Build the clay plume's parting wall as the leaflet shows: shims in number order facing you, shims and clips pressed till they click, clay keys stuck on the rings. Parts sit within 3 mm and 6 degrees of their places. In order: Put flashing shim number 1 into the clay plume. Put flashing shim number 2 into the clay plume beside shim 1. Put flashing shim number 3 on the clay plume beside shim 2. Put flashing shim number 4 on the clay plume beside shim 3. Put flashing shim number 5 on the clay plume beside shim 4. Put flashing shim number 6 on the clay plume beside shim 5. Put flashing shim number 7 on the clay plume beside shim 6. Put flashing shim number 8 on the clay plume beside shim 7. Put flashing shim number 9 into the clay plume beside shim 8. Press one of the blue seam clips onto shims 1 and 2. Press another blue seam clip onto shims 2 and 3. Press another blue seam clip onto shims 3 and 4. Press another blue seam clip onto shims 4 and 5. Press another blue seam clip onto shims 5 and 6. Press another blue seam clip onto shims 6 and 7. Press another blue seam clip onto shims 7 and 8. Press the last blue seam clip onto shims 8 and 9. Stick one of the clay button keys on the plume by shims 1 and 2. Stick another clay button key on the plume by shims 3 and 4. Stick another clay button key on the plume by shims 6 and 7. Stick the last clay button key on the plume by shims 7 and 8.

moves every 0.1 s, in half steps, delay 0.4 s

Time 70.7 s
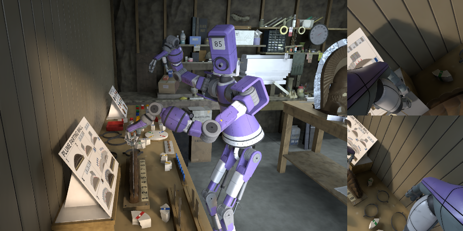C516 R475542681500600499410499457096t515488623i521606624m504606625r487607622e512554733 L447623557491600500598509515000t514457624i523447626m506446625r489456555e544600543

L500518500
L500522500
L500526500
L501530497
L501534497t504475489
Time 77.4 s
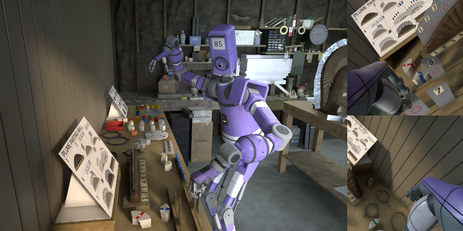C516 R475542681500600499410499457096t515488623i521606624m504606625r487607622e512554733 L525642476492600499599508514000t515459624i523449625m506449625r490460562e616596515

L464418552
L455440567r500499498
L447460577
L440478584
L438490588
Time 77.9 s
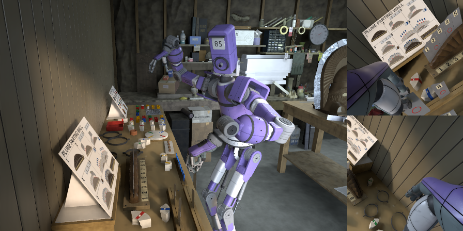C516 R475542681500600499410499457096t515488623i521606624m504606625r487607622e512554733 L520617482492600499599508514000t515459624i523449625m507449624r490458558e616586511

L439498590
L440502587
L440504584
L440504587
L441502586
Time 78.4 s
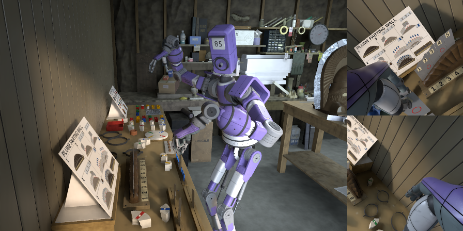C516 R475542681500600499410499457096t515488623i521606624m504606625r487607622e512554733 L505609505492600499599508514000t515459624i523449625m508449624r490458556e603590511

L442502587
L439504590
L438504588
L438504588
L440504584
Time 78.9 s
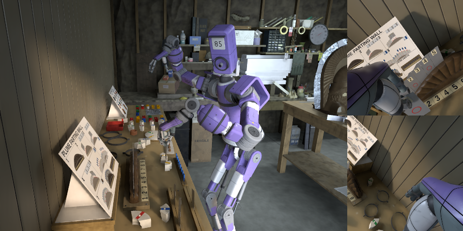C516 R475542681500600499410499457096t515488623i521606624m504606625r487607622e512554733 L489609529492600499599508515000t515459624i523449625m508449624r490458556e583597515

L436506582
L431508578
L424512571
L420518561e438484555
L423522540e449484547
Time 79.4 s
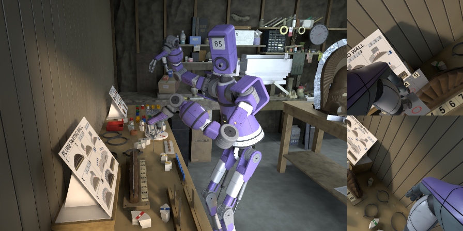C516 R475542681500600499410499457096t515488623i521606624m504606625r487607622e512554733 L472610553492600499599508515000t515459624i523449625m508449624r490458556e561600527

L430522521
L448520508
L465514497
L482508495
hold
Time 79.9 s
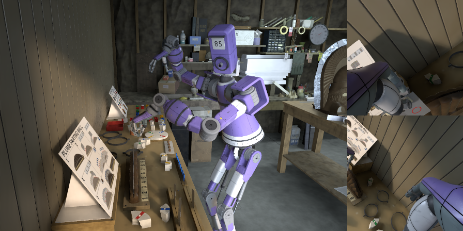C516 R475543681500600499410499457096t515488623i521606624m504606625r487607622e512554734 L451615569493600499599507514000t515459624i523449625m508449624r490458556e543597542

L499502498498500501500
hold
hold
L501502497501500502500
L502506496502500503500
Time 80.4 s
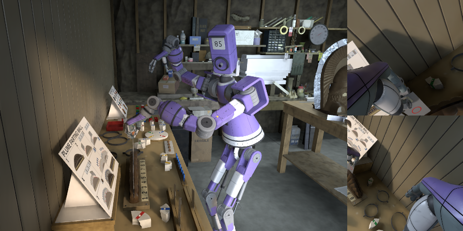C516 R475542681500600499410499457096t515488623i521606624m504606625r487607622e512554733 L445617569492600499599508514000t515459624i523449625m508449624r490458556e539596547

L502510496502500503500
L501510497502502503500
L502510499
L500510500
L500510500
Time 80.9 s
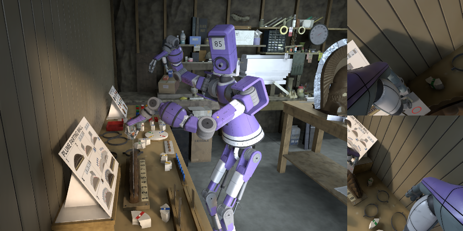C516 R475542681500600499410499457096t515488623i521606624m504606625r487607622e512554733 L445619568491600500599509514000t515459624i523449625m508449624r490458556e540597546

L500510500
L499510498m498511494r500499500
L501510497
L502510499
L502508499
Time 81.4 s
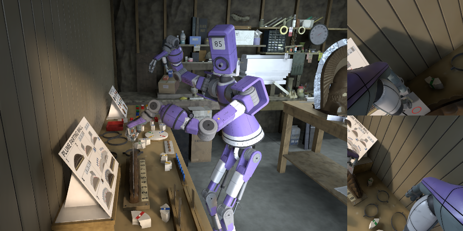C516 R475542681500600499410499457096t515488623i521606624m504606625r487607622e512554733 L445621568490599501599510513000t515459624i523449625m508449624r490458556e541599546

L499510498
L499512498i498511495m496512493
L500512500
L501516502
L500520500
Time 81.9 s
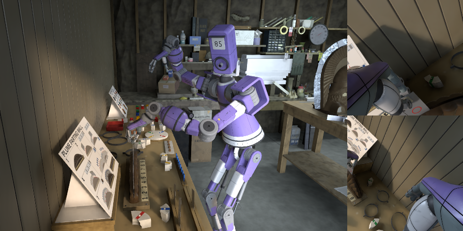C516 R475542681500600499410499457096t515488623i521606624m504606625r487607622e512554733 L445624568489599500599510514000t516459624i523449625m509449624r490457556e542600546

L500524500
L502528499i497510496
L502532499t502477490i496511495m497509495
L502536499
L502540499
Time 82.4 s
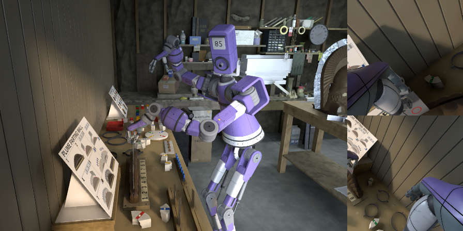C516 R475542681500600499410499457096t515488623i521606624m504606625r487607622e512554734 L445625568488599500598512513000t516459624i524449625m508449624r490457556e542601546

L501544497
R493502497 L496502498499500498500
L499490498499500498500
hold
hold
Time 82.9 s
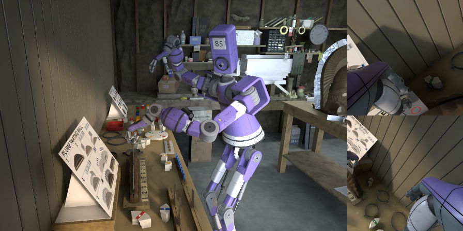C516 R476542682500600499410499457096t515488623i521606624m504606625r487607622e512554734 L445626568488599501598512513000t515459623i523449625m507449624r490457556e542601546

L497494499
hold
L500494500500500500500t502484494i498508497m498507497
L502492499t500496498i500502499m500501499
Lt500501500i500499500m500499500
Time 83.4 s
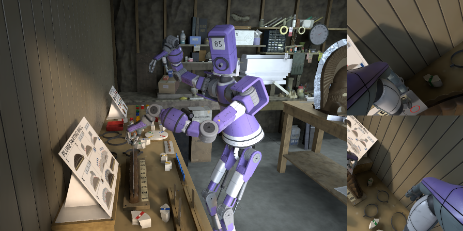C516 R475543681500600499410499457096t515488623i521606624m504606625r487607622e512554733 L445626568489599500599511513000t515459624i523449625m507449624r490457556e542602546

L500492500t500501500i500499500
L500488500t500501500i500498500m500498500
L500470500t500502500i500497500m501497500
L507450496501498497500t500507500i500492500m501492500r500501502
L521436481t500510500i500490500m500490500r500502506
L539436461t500507500i500492500m499492500r500503507
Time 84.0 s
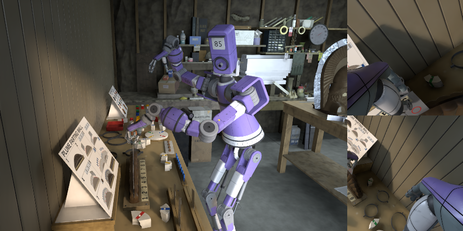C516 R475543681500600499410499457096t515488623i521606624m504606625r487607622e512554733 L445625568489599500598511513000t515462624i523447625m507447625r490457556e542601546

L559460440r500502506
L571492430r500501504
L575514425e574516438
L575526425
L574532426501500497500r500500501
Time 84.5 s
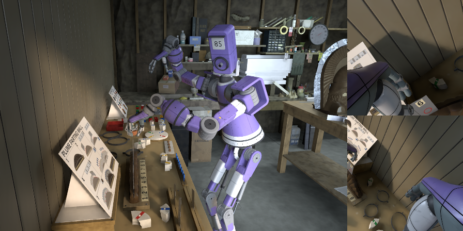C516 R475543681500600499410499457096t515488623i521606624m504606625r487607622e512554734 L449611563489599500598511514019t515471624i523437625m507437625r490459561e543596541

L574536426
L573534429
L573534429499500498500
L573534429
L574534426
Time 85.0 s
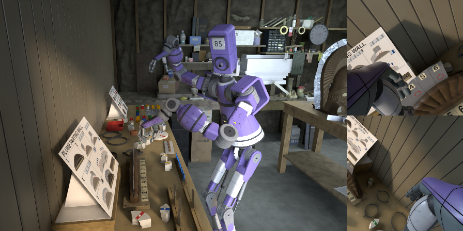C516 R475543681500600499410499457096t515488623i521606624m504606625r487607622e512554734 L469614543490599500598510514021t515471624i523436625m507436625r490460566e563601526

L572534427
L571534430
L574534426501498497500
L572534427
L573536429
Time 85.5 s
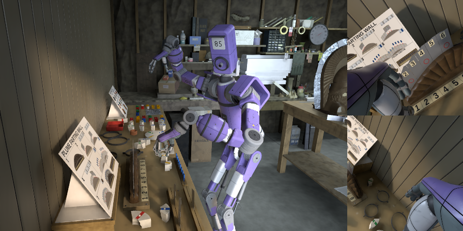C516 R475543681500600499410499457096t515488623i521606624m504606625r487607622e512554734 L488622525490600499598510514021t515471624i523436625m507436625r490460566e589602516

L570536431
L561534439
L548532450
L535530466
L522524479
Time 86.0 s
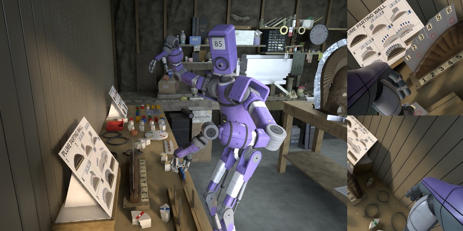C516 R475543681500600499410499457096t515488623i521606624m504606625r487607622e512554734 L510633503491600499598509515021t515471624i523436625m507436625r490460566e612594513

L511514491
hold
hold
L497518507499500498500i500501500e497502499
L495536515t500496500i500505500m499504500e495512503
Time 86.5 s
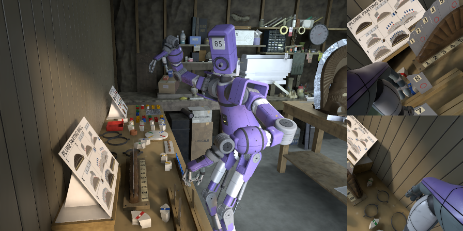C516 R475543681500600499410499457096t515488623i521606624m504606625r487607622e512554734 L522641491491600499599509515021t515471624i523436625m507436625r490460566e621588513

L496542512
L499540506t500496501i500505500m500504501
L501534502t500496501i500505500m500504501
L500524500498500501500t500495500i500505500m500505500
L500514500t500493500i500506500m500506500
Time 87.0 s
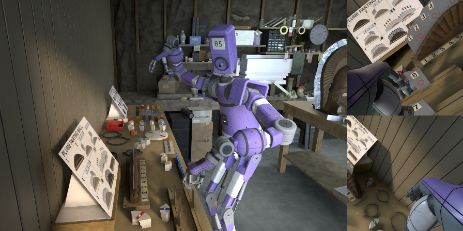C516 R475543681500600499410499457096t515488623i521606624m504606625r487607622e512554734 L521645492492600499599508515019t515471624i523437626m507436625r490460566e620589513

L500504500t500494500i500506500m500506500
Lt500494500m500505500
Lt501493497i499505498m500503498
Lt502483493i498508496m499506496r500500498
L500498500t503475488i497512494m499510493r500500497
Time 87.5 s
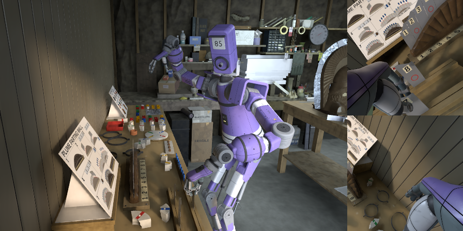C516 R475543681500600499410499457096t515488623i521606624m504606625r487607622e512554734 L521653493492600498599509515003t515463625i524445626m506444626r490460566e620593514

L500486500t503475488i497513494m499511494r500500497
L498472501t503476489r500500497
L492458510r500500497
L484452523r500500497
L470452541r500500497
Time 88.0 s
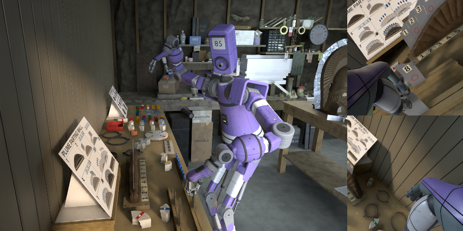C516 R475543681500600499410499457096t515488623i521606624m504606625r487607622e512554734 L521653493492600498599508515000t515459624i524448625m506448625r490460564e620593514

L456454562
L448458574i494512495r500499498
L445464576
L442466580
L442468580i497513494r500499499
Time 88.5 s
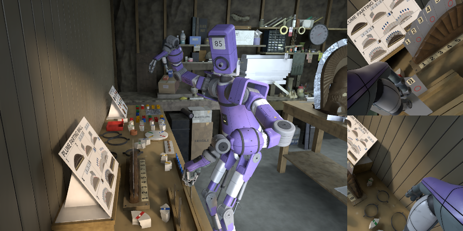C516 R475543681500600499410499457096t515488623i521606624m504606625r487607622e512554734 L518642498492600498599509515000t515459624i526449625m506448625r490460559e619591513

L444470579
L445470581
L443470582r500499499
L442470580
L442470580
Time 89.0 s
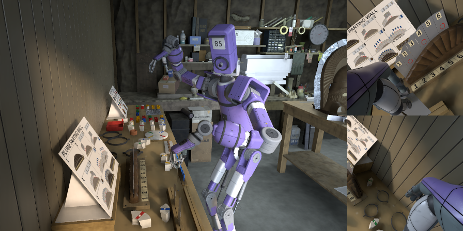C516 R475543681500600499410499457096t515488623i521606624m504606625r487607622e512554734 L503632519492600498598509515000t515459624i523449626m506448625r490459557e603601515

L443470582
L444470579
L442468583
L442470580
L441472579
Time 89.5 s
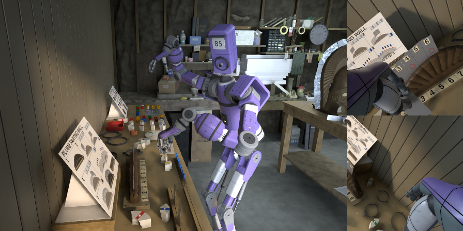C516 R475543681500600499410499457096t515488623i521606624m504606625r487607622e512554734 L487623542492600498598509515000t515459624i524449625m506448625r490457556e580607522

L437476576e422476548
L434480574
L425488565
L420498557
L426512536
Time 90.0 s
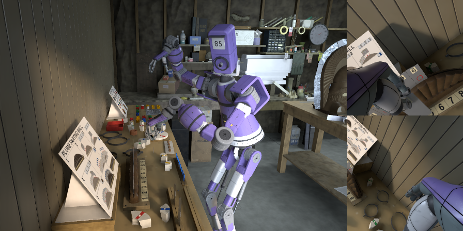C516 R475543681500600499410499457096t515488623i521606624m504606625r487607622e512554734 L471615564492600499599508515000t515459624i524449625m506448625r490457556e556605534

L434520516
L448522505
L467518497
L482510495
hold
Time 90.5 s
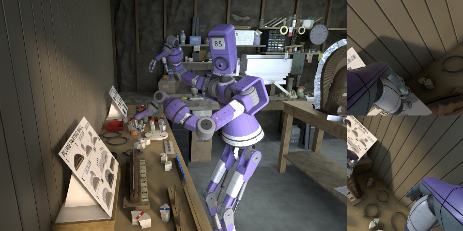C516 R475543681500600499410499457096t515488623i521606624m504606625r487607622e512554734 L451614581493600499599508515000t515459624i524449625m506448625r490457556e538598550

hold
L502502499
hold
L502504499498496501500
L501508497499492503500
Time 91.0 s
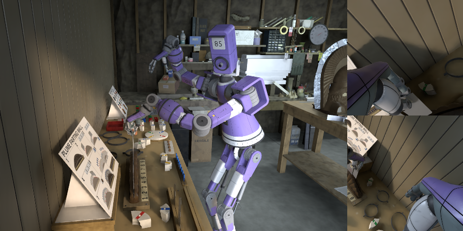C516 R475543681500600499410499457096t515488623i521606624m504606625r487607622e512554734 L443617581492600499599508515000t515459624i524449625m506448625r490457556e535596555

L502510496500492504500
L503510498500492504500
L502510499
L500510500
L500510500
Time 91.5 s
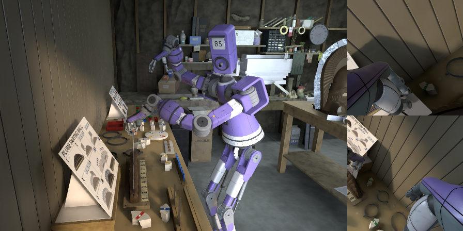C516 R475543681500600499410499457096t515488623i521606624m504606625r487607622e512554734 L443618581491600498598509518000t515459624i524449625m506448625r490457556e535597555

L500510500
L500510500
L500512500
L500512500
L499510498
